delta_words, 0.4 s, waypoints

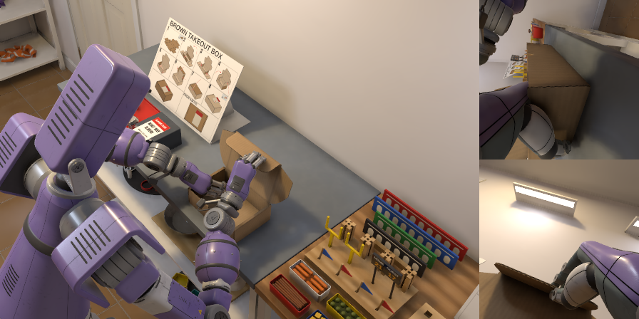R 56 1072 1112, 47 21 86, 16 -97 15, 0, tips 16 39 124, 21 52 126, 4 54 125, -14 54 124. L -60 1254 1168, 58 66 48, -65 1 76, 28, tips 14 -24 124, 19 -68 125, 4 -67 124, -12 -65 122. Base. Camera 1272, 1 69 72, 100 -1 0

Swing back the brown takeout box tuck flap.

R left 9 up 8 near 8 tipnear 8 tipleft 11 open 2t500497500i500503500m500503500r500502500 L down 11 away 1 tipaway 1 tipright 1 close 15t501493499i501501500m500499501r500500500 B500500500
